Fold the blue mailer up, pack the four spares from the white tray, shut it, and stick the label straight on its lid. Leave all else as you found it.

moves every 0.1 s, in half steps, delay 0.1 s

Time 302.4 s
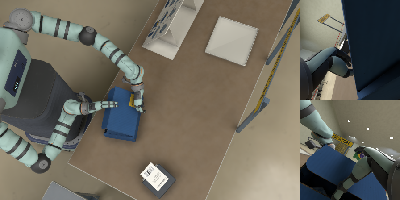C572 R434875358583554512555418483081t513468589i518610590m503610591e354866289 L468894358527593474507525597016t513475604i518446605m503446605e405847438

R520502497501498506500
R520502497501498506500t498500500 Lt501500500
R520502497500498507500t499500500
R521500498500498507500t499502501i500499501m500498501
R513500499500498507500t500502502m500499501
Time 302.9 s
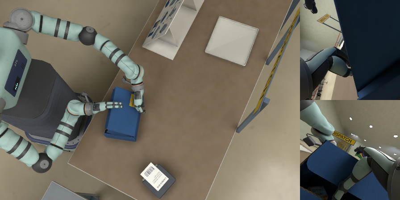C572 R439877357580559513561422484081t512468589i518610590m503610591e357863289 L468894358527593474507525597016t513475605i518446605m503446605e405847438

R502502501499498509500t500505504i500496502m500498501
R497504500499498509500t500509506i500494504m500497502e508488496 Lt501499499
R496504502501498508500t500510506i500494504m500496502
R496502502501498508500t500506504i500497502m500498501
R496502499500498507500t500501501i500501500m501500500 Lt501500500
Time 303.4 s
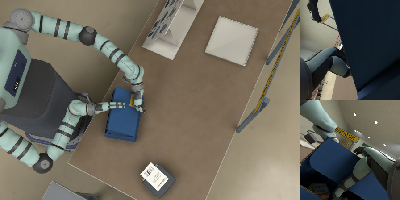C572 R440878357574566515567428485081t513475594i518603594m503606593e358861288 L468894358527593474507525597015t513474604i518446605m503446605e405847438

R496502499500498507500t500500501i500501500m500500501
R496502502500498507500t499500501
R496502502500498507500t499502501i500498501m500498501 Lt501501500
R494500501500498507500t499503502i500497502m500497502
R494500501498498506500
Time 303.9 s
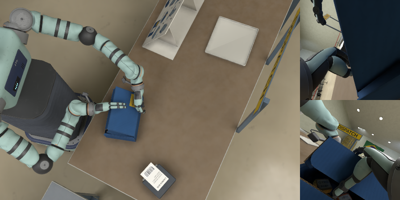C572 R439880358569571516573433486081t514475595i518603595m503605594e358860287 L468894358527593474507525597016t513475604i518446605m503446605e405847438

R494500501499500504500
R494500501499500504500t499503502i500499501m500499501 Lt501501501
R494500501501498506500i500499501m500499501
R494500501501498506500t499503501i500498501m500499501
R494500501498498506500t499503501i500498501m500498501
